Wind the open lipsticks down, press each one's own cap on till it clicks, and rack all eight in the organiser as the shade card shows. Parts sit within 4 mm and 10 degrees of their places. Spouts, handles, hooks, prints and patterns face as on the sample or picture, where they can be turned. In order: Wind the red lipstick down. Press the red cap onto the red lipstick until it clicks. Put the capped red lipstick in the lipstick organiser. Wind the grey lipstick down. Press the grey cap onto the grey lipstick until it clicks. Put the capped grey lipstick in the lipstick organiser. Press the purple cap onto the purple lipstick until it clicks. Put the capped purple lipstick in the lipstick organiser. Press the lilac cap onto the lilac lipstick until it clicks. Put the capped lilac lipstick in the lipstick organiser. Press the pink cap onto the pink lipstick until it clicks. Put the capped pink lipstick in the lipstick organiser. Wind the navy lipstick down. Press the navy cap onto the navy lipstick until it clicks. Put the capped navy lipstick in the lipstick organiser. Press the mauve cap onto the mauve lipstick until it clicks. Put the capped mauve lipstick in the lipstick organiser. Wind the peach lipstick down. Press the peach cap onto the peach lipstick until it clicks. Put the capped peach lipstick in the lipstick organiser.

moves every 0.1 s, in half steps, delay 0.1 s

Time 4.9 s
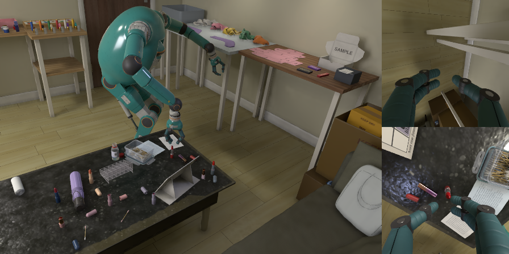C531 R488729588499600500403499525021t500480644i512518646m488518646e437618582 L573701808548587513574452547020t500520644i512483645m488483645e489627845

hold
Lt500501501
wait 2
R495502495
R492506490
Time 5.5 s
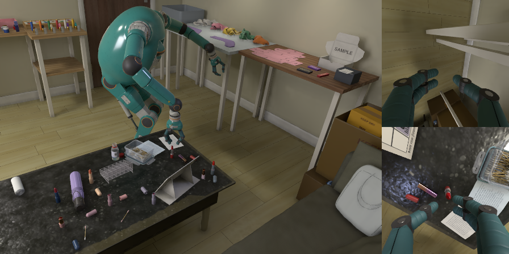C531 R488729588500600500403500525027t500477645i512522646m488522646e437618582 L573701808548587513574452547027t500523645i512479646m488479646e489627845

R493514493
R496524497
R500530500
R502532500
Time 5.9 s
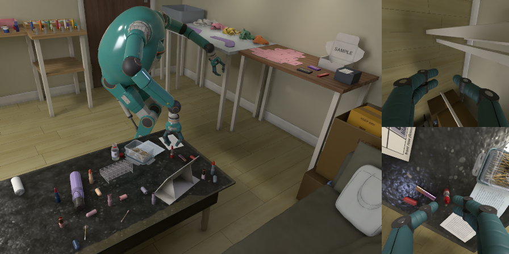C531 R487733587500600500403500525027t500477645i512522646m488522646e437622582 L573701808548587513574452547027t500523645i512479646m488479646e489628845

R502532500
R500532500500500498500
R500526500
R500518500
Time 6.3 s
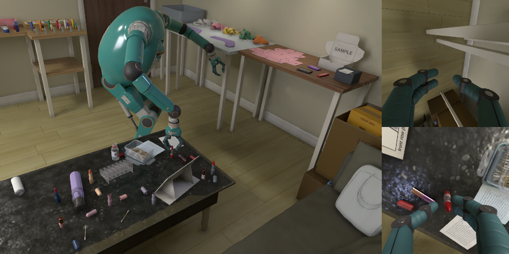C531 R487740587500600500403500525027t500477645i512522646m488522646e437627584 L573701808548587513574452547027t500523645i512479646m488479646e489628845

R500512500
R500506500
R500502500
hold
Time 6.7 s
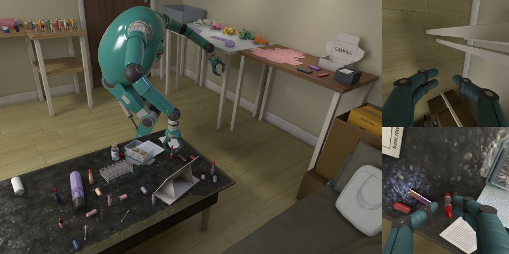C531 R487742587500600500403500525027t500477645i512522646m488522646e437629585 L573701808548587513574452547027t500523645i512479646m488479646e489628845

hold
R500498500t500503500i500496500m500496500
Rt500504500i500495500m500495500
hold
R500502500t500504500i500495500m500495500
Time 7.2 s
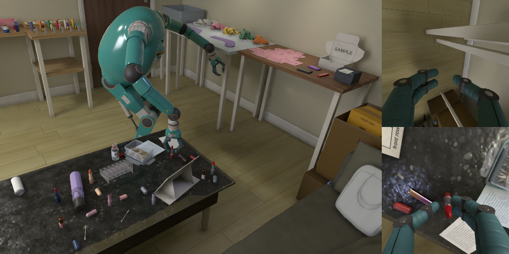C531 R487742587500600500403500525020t500481645i512518646m488518646e437629585 L573701808548587513574452547027t500523645i512479646m488479646e489628845

Rt500504500i500495500m500495500
Rt500504500i500495500m500495500
Rt500504500i500495500m500495500
Rt500504500i500495500m500495500
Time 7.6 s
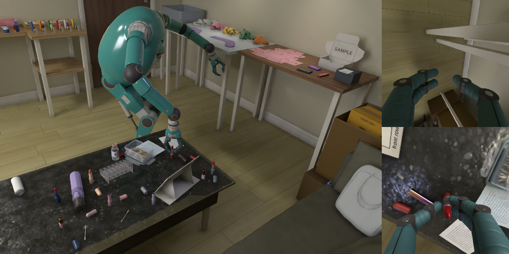C531 R487742587500600500403500525010t500485645i512512647m488512647e437629585 L573701808548587513574452547027t500523645i512479646m488479646e489628845

Rt500504500i500495500m500495500
Rt500499500i500495500m500495500
Rt500501499i500499499m500498499
Rt500505498i500497498m500497498
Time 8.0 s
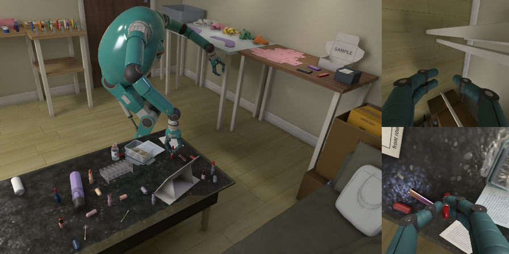C531 R487742587500600500403500525006t500486645i512508647m488509647e437629585 L573701808548587513574452547027t500523645i512479646m488479646e489628845

R500504500t500507497
R500506500500506500500
R500506500500536500500i500497499m500496499
R498504500502572502500t500504499
